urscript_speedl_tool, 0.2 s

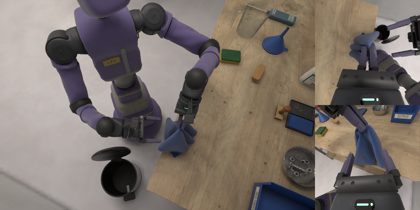R -8 662 162, 95 31 2, 2 0 -100, 68. L 75 635 172, -20 79 -58, -95 0 32, 5. Camera 1723, -1 93 36, 100 1 0

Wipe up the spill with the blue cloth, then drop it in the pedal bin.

speedl(in_tool([0.000, 0.000, 0.000, 0.00, 0.00, 0.00]), a=5) # right
rq_move(0) # right
speedl(in_tool([0.000, 0.000, 0.000, 0.00, 0.00, 0.00]), a=5) # left
rq_move(239) # left
